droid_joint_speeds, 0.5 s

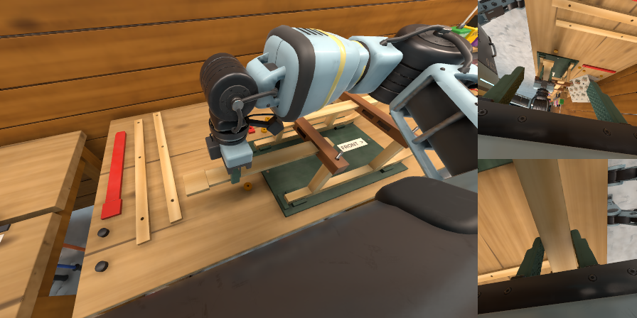R joints 128 30 -91 119 -82 89 -2, 407 -84 188, 0 1 -100, -100 -1 0, 42. L joints 148 78 -95 96 -39 93 120, 429 358 372, 0 -71 -71, 100 -1 0, 96. Torso joints 379. Base. Head -20 52. Camera 195 -25 514, 58 -21 -79, -34 -94 0

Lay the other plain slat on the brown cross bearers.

[-0.01, 0.53, -0.01, 0.21, -0.02, 0.04, -0.32, 0.71, -0.01, 0.00, -0.01, 0.00, 0.00, -0.01, -0.01, 0.13, 0.005, 0.000, 0.000, 0.000, 0.00, 0.00]
